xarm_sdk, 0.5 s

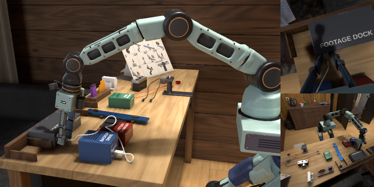R 707 199 36, 21 -1 -98, -1 -100 1, 40. Base. Camera 200 1081 506, 24 -92 -30, -97 -25 -1
arm.set_servo_cartesian([706.5, 199.5, 35.6, 179.6, -12.3, -0.3])
arm.set_gripper_position(247)
base.move(0.0, 0.0, 0.0)

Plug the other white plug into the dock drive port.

arm.set_servo_cartesian([688.3, 199.6, 71.9, 179.6, -12.4, -0.3])
base.move(0.1, 0.0, 0.0)
